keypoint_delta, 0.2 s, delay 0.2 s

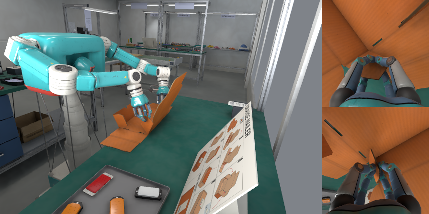R -57 407 845, 32 94 -11, 93 -33 -12, 4, tips 0 -7 121, 9 0 123, 0 10 123, -7 0 122. L 39 431 1074, 6 92 -38, -95 17 26, 2, tips 0 7 122, 7 0 123, 0 -8 122, -8 0 123. Base. Camera 475, 2 37 93, 100 -5 0

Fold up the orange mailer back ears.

R519512520497495470486497462t500519486i470500474m500468472r530500476 L477496465520511541512514555t500478483i469500473m500532474r531500474 B500500500
